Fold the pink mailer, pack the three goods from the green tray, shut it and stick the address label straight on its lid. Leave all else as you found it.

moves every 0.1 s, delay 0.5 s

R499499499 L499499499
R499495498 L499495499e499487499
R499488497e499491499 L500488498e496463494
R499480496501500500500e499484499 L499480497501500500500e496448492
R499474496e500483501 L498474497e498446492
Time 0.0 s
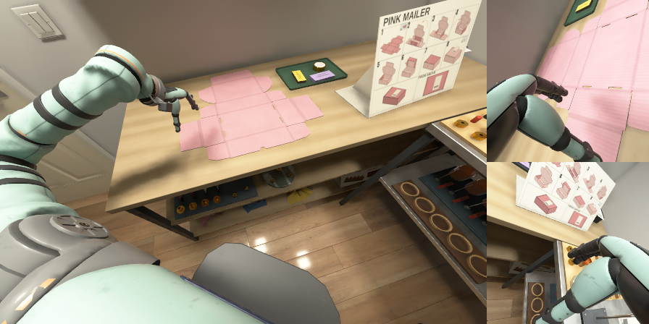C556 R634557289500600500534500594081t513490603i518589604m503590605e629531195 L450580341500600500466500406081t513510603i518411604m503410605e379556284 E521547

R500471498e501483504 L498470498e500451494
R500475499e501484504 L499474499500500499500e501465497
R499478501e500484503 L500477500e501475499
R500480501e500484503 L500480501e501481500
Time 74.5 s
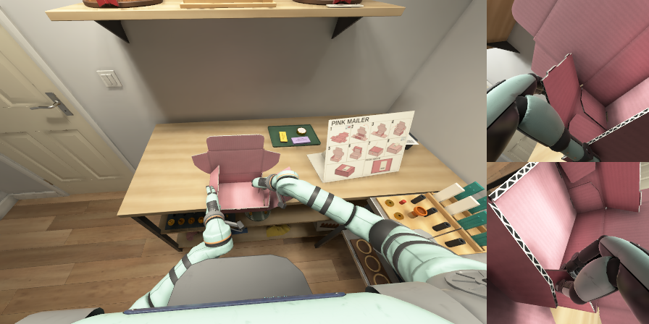C550 R517657345510589545403499522000t511533603i518543605m504543603e592608278 L470647322482585549527553419081t512511603i516409603m504411605e433627227 E496549

hold
hold
Lt502496502
Li504504501
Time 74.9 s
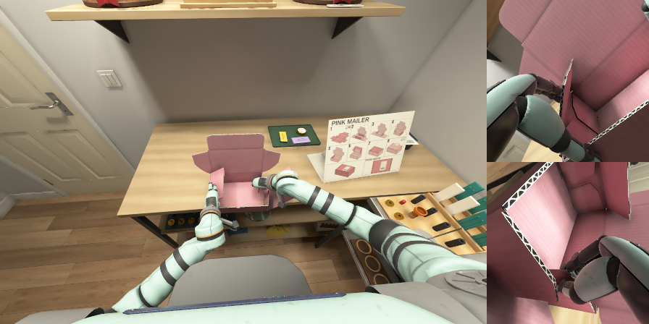C550 R517657345510589545403499522000t511533603i518543605m504543603e592608278 L471647324489588547517548414081t513512603i516411604m504411605e427626231 E496549

Lt502495502i504506502
Li504507502
Lt501495501i503508502
Li503509502
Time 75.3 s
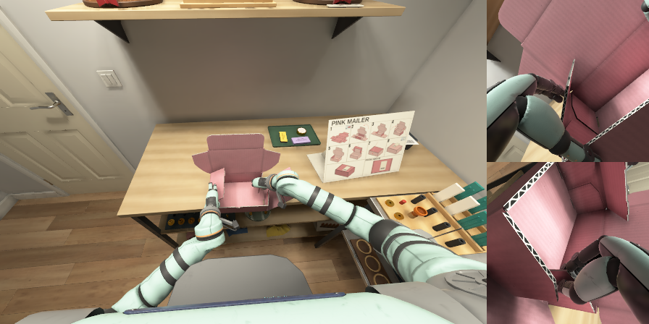C550 R517657345510589545403499522000t511533603i518543605m504543603e592608278 L471647324490588547517548414081t513511603i517412604m504411605e426626231 E496549

L502500505i502509502
L501500507t501495501i502510502
L501501507i502509502
L501501506i502508502
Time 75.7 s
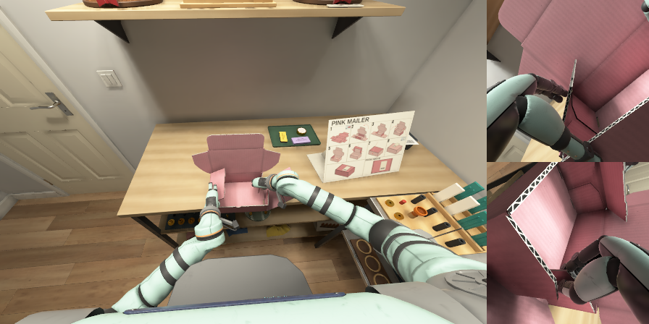C550 R517657345510589545403499522000t511533603i518543605m504543603e592608278 L471647324490588547517548414081t513510603i518413605m504411605e426626231 E496549

Li501506501
Lt501494501
hold
hold
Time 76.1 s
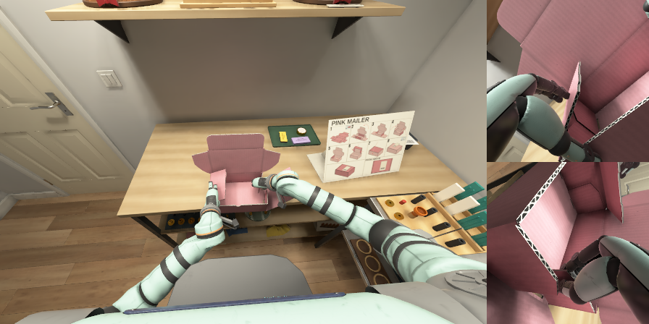C550 R517657345510589545403499522000t511533603i518543605m504543603e592608278 L471647325490588547517548414081t513510603i518419606m504411605e427626232 E496549

Lt501496500i500502500
Lt501497500
hold
Lt502497501
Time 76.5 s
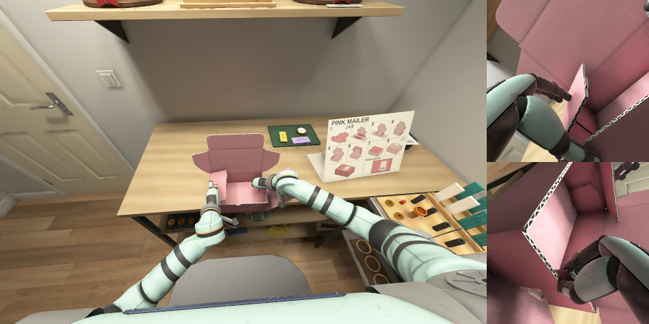C550 R517657345510589545403499522000t511533603i518543605m504543603e592608278 L471647326490588547517548414079t513509603i519422607m504411605e427626232 E496549

L500500503
Li500503501
Rt505526487
Rt506529484i498479488m500492496 L501502504495504499500t502497500
L503503505490509499500
Ri498479488 L504504507488511499500
L504505507486511499500t502497501i502502500
L504506507485510499500i502501500
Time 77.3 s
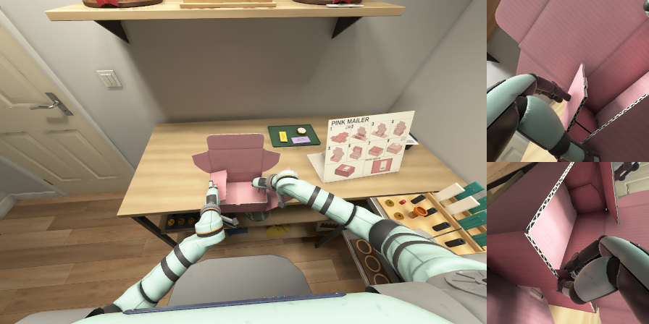C550 R517657345510589545403499522000t511533603i518543605m504543603e592608278 L471647326490588547516548414079t512508603i518422606m504411605e426626232 E496549

L504506506484509499500
L503506506484508500500e498495522
L502507506484508500500t502497500i500498500
R500507500 L499506496487511500500i499491499m500503501
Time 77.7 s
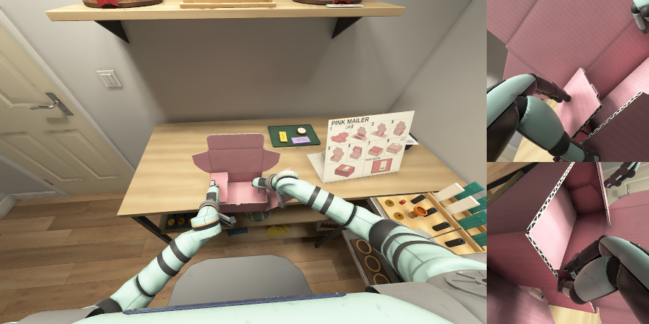C550 R517657345510589545403499522000t511534603i517543605m504543603e592608278 L472648327495592538508538408078t513507603i517422607m504411605e424625236 E496549

L496503483494516500500i499490498
R500506500 L493501481498519500500t500499500m499505501
L491500486499521500500t498502500
R500505500 L490500493498522500500t498503500m499506501
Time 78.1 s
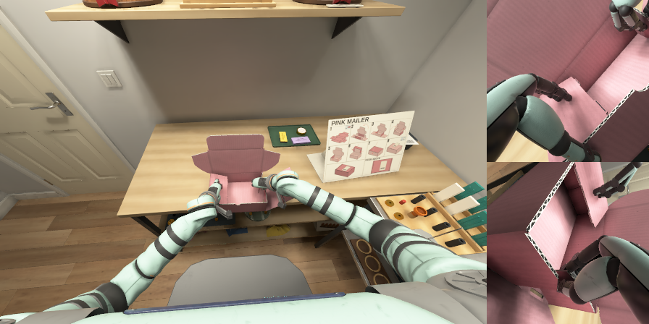C550 R516657345510589545403499522000t511534603i517543605m504543603e592608278 L473651328500599517495517402080t513508603i518423607m504409604e422623244 E496549

L490500498498523500500t498504501i500499500
R501504500 L492500502498523499500
L493500504499523499500m499505502
L493500506499523499500
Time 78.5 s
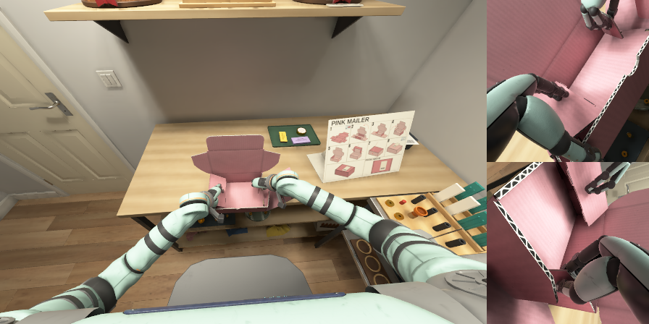C550 R516657345510589545403499522000t511534603i517543605m504543603e591608278 L472652322501600507473506404081t515505603i518413605m504409605e414620245 E496549

R500503499 L493500508499523500500m500504501
L493500511500523499500
R500502500 L494500514500523499500
L495500515500523499500
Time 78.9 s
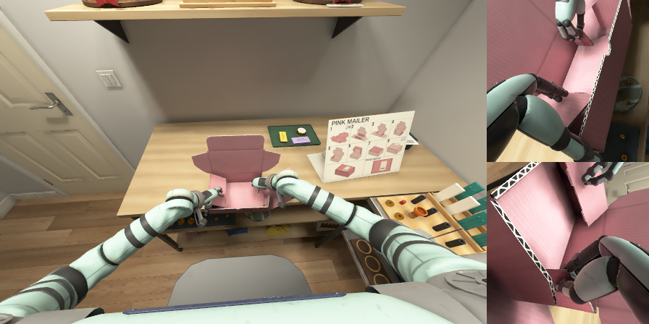C550 R517657345510589545403500522000t511534603i517543605m504543603e592608278 L469652320502600505442505419081t513510603i517412605m503411605e400612250 E496549

L495500515500523499500t500498501i500501500m499501500
R502501499502498499500 L498499512501518499500t500496502i500502501
R504502498504495498500 L501499509504512499500t500492502i500504501m500501500
R505502498505493497500 L502499506505508499500m500501500
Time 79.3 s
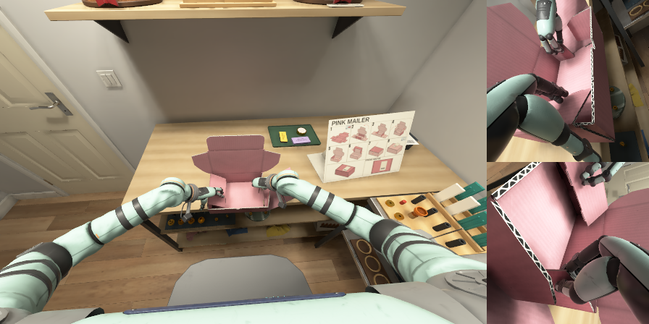C550 R517657345510589545403500522000t511534603i517543605m504543604e592608278 L467653323504600504417505444081t513510603i517413605m504413606e392601260 E496549

R506502498506493496500 L502499505505507499500t500495501i500504501m500502500
R506502499506494496500 L503500505505507499500t500496501i500504501m500503500
R506502499505494497500 L503501504505506499500
R506502499505493497500 L502501503505505500500
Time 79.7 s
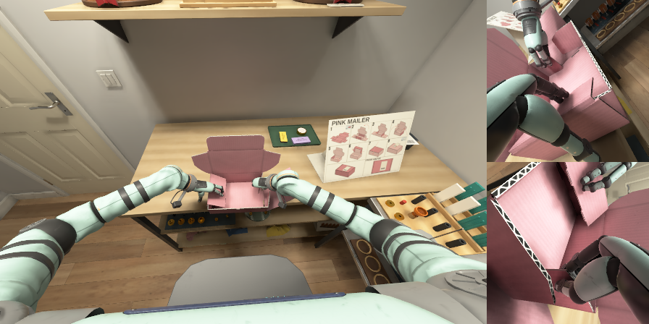C550 R517657345510588546402500521000t512534603i517543605m504543604e593608277 L465653328506600503404507473081t513507604i517415606m503414606e393595269 E496549

R505502499506493496500 L502500503505505501500
R505502499507494497500 L501501502504504501500
R504502498507496498500 L501501502504503502500
R503502498507498498500 L501501501504502502500
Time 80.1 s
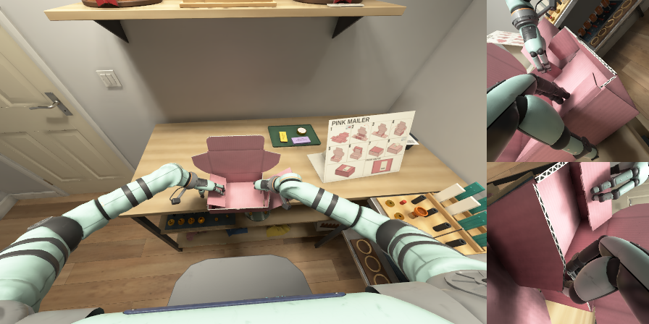C550 R519657344509583555401503512000t512534603i517543605m504544604e596606277 L466654331509599509401510486071t513500606i518418606m503416606e395596271 E496549

R502502499507499499500m500490494 L500502500504501503500
R502502499507499499500 L500503500504500503500
R502502499508500500500 L500503500503500503500
R502502499508500500500 L501504500503500504500
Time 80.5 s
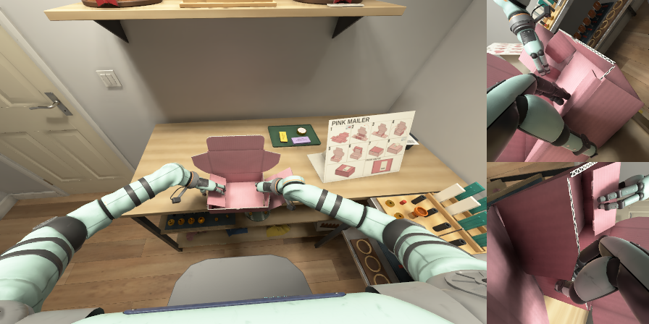C550 R521657344506578563400506502000t512533603i517542605m504544604e598604276 L467654332509598515401510494068t513498606i518419606m504417606e397597271 E496549

R502503499509500500500 L501505500504500505500
R502503499509501500500t505530484i498480489m503490494 L499507499504500506500
R502504498510501500500t506530483i498479488m503492495 L498508499505500507500
R501505497511500501500 L497510500506500509500
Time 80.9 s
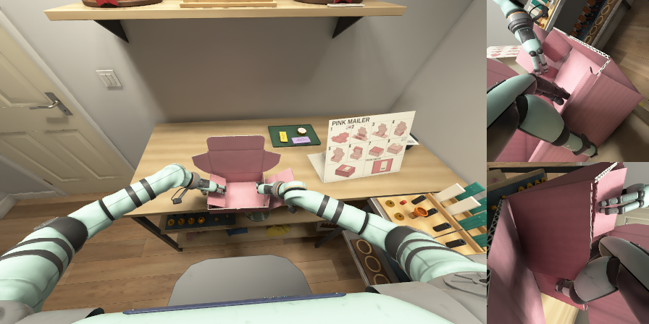C550 R521657344505571571400507500000t511533603i517542605m501544604e599607272 L467655333506597521400507497069t513498606i518418606m504417606e397597271 E496549

R500506497511500501500 L496513500507501511500
R500508497512501501500 L495515501508501512500
R500509497513501501500 L493514501508501512500
R499510498511501501500 L493512501506499509500
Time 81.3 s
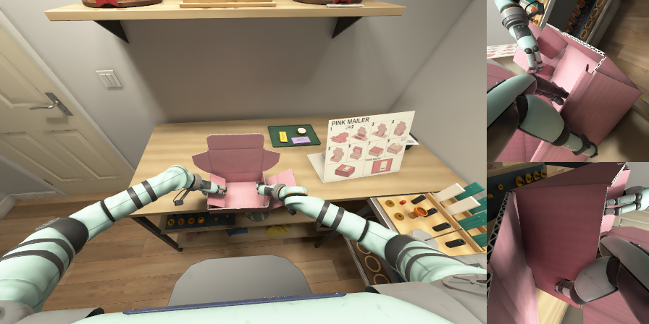C550 R522657345505563577400507501000t511533603i517542605m501544604e598610268 L467656333501596527400502497070t513498606i517415605m503417606e397598271 E496549

R499511499 L493513503503496506500
R499511501508502501500 L493513504501494505500
L492513505501493504500
L492513505501492503500
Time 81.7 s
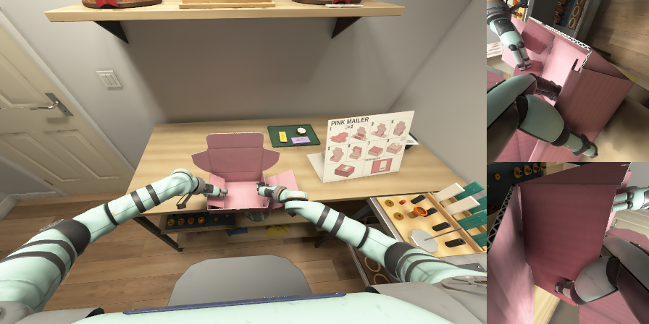C550 R521656345504556583400506501000t510532603i518542605m503543604e597612265 L466659334490592537401490498075t513499606i516409603m503414605e397599270 E496549

L491513505501491504500
L491513505502493504500
hold
L492512505502498502500
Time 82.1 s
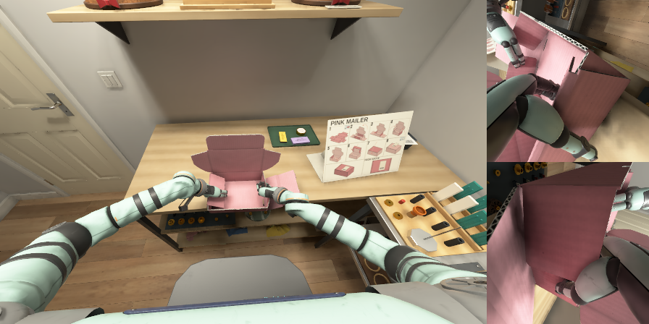C549 R522655345504553584400507501000t510532603i518542605m503543604e597613265 L466659335483590541401484495078t511501606i516405602m504415605e398600271 E496549

L492512505502500499500
L491512504502500496500
L491511504502500495500
L491510504502501495500
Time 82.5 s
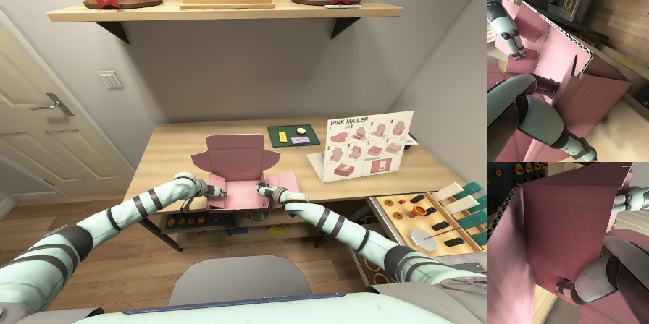C549 R522655345504553584400507501000t510532603i518542605m503543604e596613265 L465659335480590539402484487081t510502605i519403601m504413605e398602269 E496549

L491508504502502495500t501496501i499518506m499505501
L491507504501502495500t501495500m499506500
L491505503501502495500t500495500i500519506
L491504503501501496500t500495500i500519506
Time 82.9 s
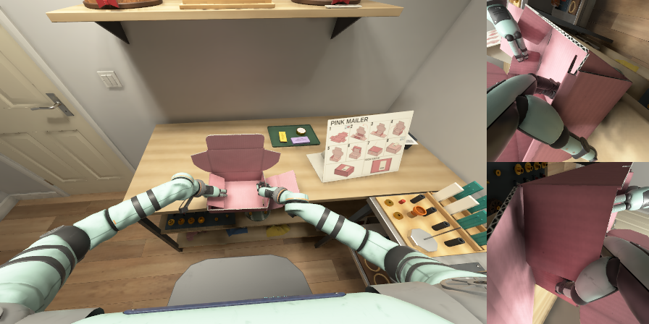C550 R522655345504553584400507501000t510532603i518542605m503543604e596613264 L465659335486591540401490489081t511501606i519403601m504413605e397601268 E496549

Lt500496501i500519506m500506501
Lt500496501
Lt500496501i500520506m499506501
Lt500495500i500522506m499507500
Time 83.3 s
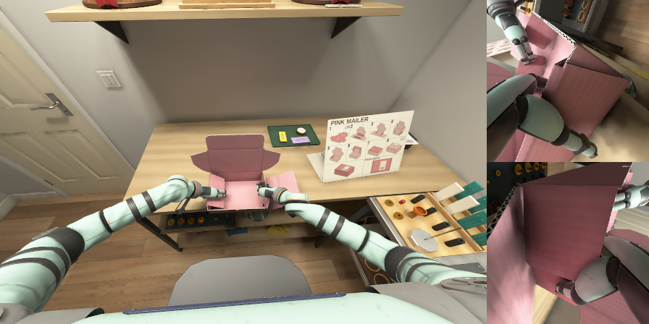C550 R521655345504554584400507501000t510532603i518542605m503543604e596613264 L465661334497591541400500493077t513497606i518404601m504413605e395600267 E496549

Lt501495500i500523506
Lt501495500i499524506m499508500
Lt500495500i499524506m499508501
Lt500495499m499509500
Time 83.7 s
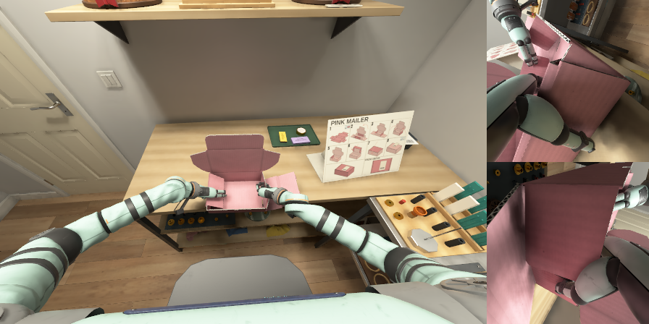C550 R521655344504553585400507501000t510532603i518542605m503544604e596613263 L464661335501591542400504494071t513493607i518405602m504414605e394600266 E496549

Lt500494499i500524505
Lt500493499m500508500
Lt500494500i500524505
Lt500493500i500524505m500508500
Lt501493500i500525505m499509500
Lt501492500
Lt501491499i499527505m499510500
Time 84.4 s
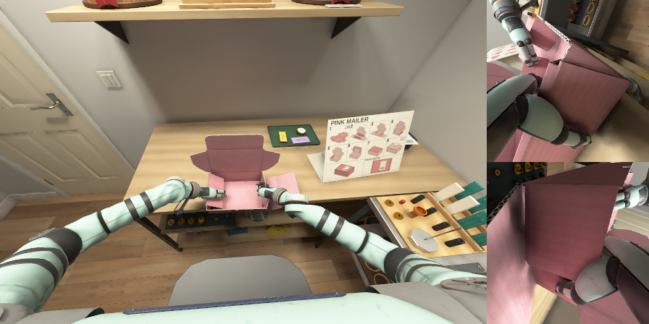C550 R521655344504553585400507501000t510532603i518542605m503544604e596613263 L465661335502591542400504495060t513485606i517408603m504416605e394600266 E496549

hold
Lt501489499i499529505m499511500
Lt501488498
R500512504t506524489i498485492m500494497 Lt501487498i500531505m499512500
R500513505t505519492i499488494m500496498 Lt501486498
R500515506t505516494i499490496m500497499 Lt501485498i500532505
R500516507t504514495i499492496 Lt501484497m499513500
R499517507t505512496i501493497m501498499
R499517508t505510497i499493497m501498499
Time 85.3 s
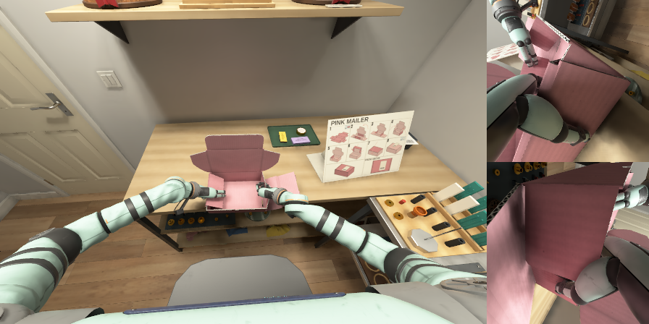C550 R521655344504553585400507501000t510532603i518542605m503544604e596613263 L465661335502591542400504495057t513482607i517408603m504416605e394600266 E496549

R498501503499500500500 L498501504500500500500
hold
Rt504510497i500493497 Lt499482497m499511500
L498500500
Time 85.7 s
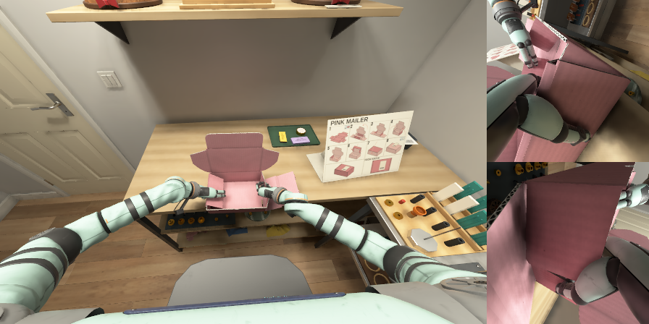C549 R521656346504553584400507501000t509532603i518542605m503544604e596613265 L464661335501591542400504495057t514483607i518409603m504417605e394600267 E496549

hold
Rt503510497i499495498m500499500
R501502500
Rt503509497i499495498 L499500501500499501500t498485498i500526503m499508499
